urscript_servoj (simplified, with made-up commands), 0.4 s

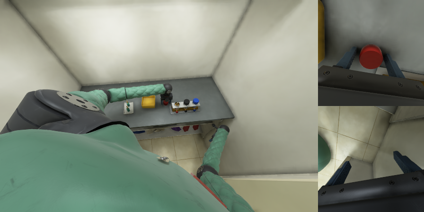R joints 18 -8 15 56 -12 -71 -80, 732 -233 577, 0 0 -100, 95 -30 0, 110. L joints 26 46 -51 95 49 -81 78, 680 338 812, 0 0 -100, 65 -76 0, 72. Torso joints 931. Base. Head 34 55. Camera 122 44 1678, 46 31 -83, 56 -83 0
right: servoj([0.3058, -0.1366, 0.2538, 0.9808, -0.2120, -1.2462, -1.4030])
right: rq_move(0)
left: servoj([0.4543, 0.7944, -0.8825, 1.6538, 0.8471, -1.4054, 1.3651])
left: rq_move(88)
set_torso([0.931])
set_base([0.000, 0.000, 0.0000])
set_head([0.5912, 0.9673])

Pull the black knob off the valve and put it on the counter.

right: servoj([0.3054, -0.1366, 0.2538, 0.9818, -0.2118, -1.2464, -1.4033])
left: servoj([0.4669, 0.8145, -0.8657, 1.7074, 0.8665, -1.4522, 1.3830])
